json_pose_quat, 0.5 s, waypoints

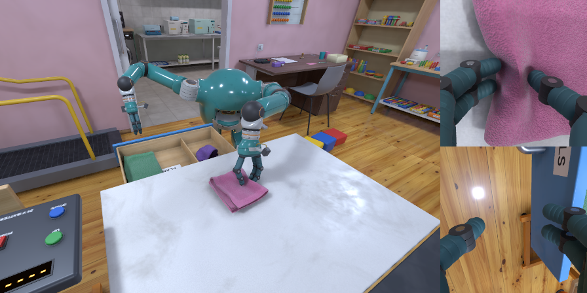R 379 -481 739, 31 17 -94, 82 46 35, 56, tips 0 -37 146, 12 36 147, -12 36 147. L 779 45 785, 36 -2 -93, 51 -83 22, 27, tips 0 23 146, 12 -20 147, -12 -24 146. Base. Camera 1321 -59 1279, -83 1 -55, -1 100 3
{"right": {"position": [0.379, -0.481, 0.739], "rotation": [0.091, 0.499, 0.848, 0.153], "gripper": 0.056, "thumb": [0.000, -0.037, 0.146], "index": [0.012, 0.036, 0.147], "middle": [-0.012, 0.036, 0.147]}, "left": {"position": [0.779, 0.045, 0.785], "rotation": [0.063, 0.941, 0.285, 0.173], "gripper": 0.027, "thumb": [0.000, 0.023, 0.146], "index": [0.012, -0.020, 0.147], "middle": [-0.012, -0.024, 0.146]}, "base": [0.000, 0.000, 0.000]}

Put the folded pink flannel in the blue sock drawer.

{"right": {"position": [0.378, -0.482, 0.670], "rotation": [0.089, 0.499, 0.849, 0.150], "index": [0.012, 0.035, 0.147]}, "left": {"position": [0.784, 0.038, 0.779], "rotation": [0.064, 0.941, 0.285, 0.173], "gripper": 0.002, "thumb": [0.000, 0.012, 0.145], "index": [0.012, -0.010, 0.146], "middle": [-0.012, -0.017, 0.146]}}
